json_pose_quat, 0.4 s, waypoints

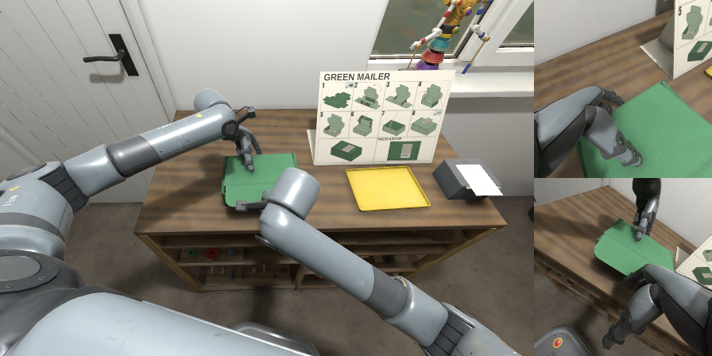R 385 88 865, -30 5 -95, 92 30 -27, 63, tips 17 -9 123, 28 97 126, 6 44 75, -13 40 66. L 583 186 865, -34 -44 -83, -89 -13 44, 60, tips 17 4 124, 29 -102 124, 6 -43 75, -13 -40 66. Base. Head 15 52. Camera 122 19 1404, 59 16 -79, 26 -97 0
{"right": {"position": [0.385, 0.088, 0.865], "rotation": [0.134, -0.588, -0.794, 0.070], "gripper": 0.063, "thumb": [0.017, -0.009, 0.123], "index": [0.028, 0.097, 0.126], "middle": [0.006, 0.044, 0.075], "ring": [-0.013, 0.040, 0.066]}, "left": {"position": [0.583, 0.186, 0.865], "rotation": [0.291, 0.751, -0.593, 0.001], "gripper": 0.060, "thumb": [0.017, 0.004, 0.124], "index": [0.029, -0.102, 0.124], "middle": [0.006, -0.043, 0.075], "ring": [-0.013, -0.040, 0.066]}, "base": [0.000, 0.000, 0.000], "head": [0.262, 0.908]}

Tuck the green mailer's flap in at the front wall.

{"right": {"position": [0.419, 0.098, 0.892], "rotation": [0.134, -0.589, -0.794, 0.069], "gripper": 0.067, "index": [0.029, 0.105, 0.124], "middle": [0.006, 0.044, 0.074]}, "left": {"position": [0.589, 0.187, 0.874], "rotation": [0.376, 0.726, -0.568, -0.099], "gripper": 0.048, "thumb": [0.017, 0.003, 0.124], "index": [0.028, -0.090, 0.126], "middle": [0.006, -0.043, 0.074], "ring": [-0.013, -0.040, 0.067]}}
